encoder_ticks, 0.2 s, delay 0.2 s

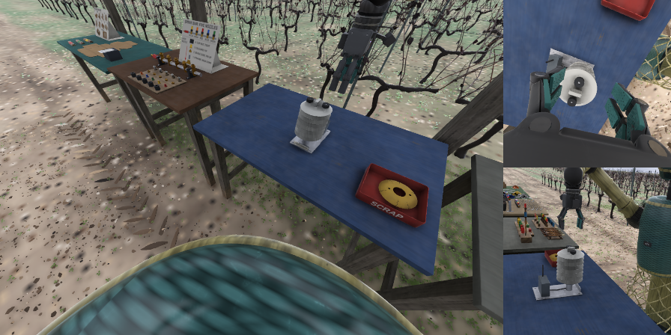R joints 135 19 55 85 -47 -80 -28, 779 -19 312, 1 0 -100, -98 22 -1, 80. Torso joints 513. Base. Camera 122 30 557, 60 26 -76, 40 -92 0
3579,2263,2673,3014,1517,1137,1724,80,513,0,0,2048

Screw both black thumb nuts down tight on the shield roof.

3617,2327,2661,3065,1513,1117,1709,80,512,0,0,2048
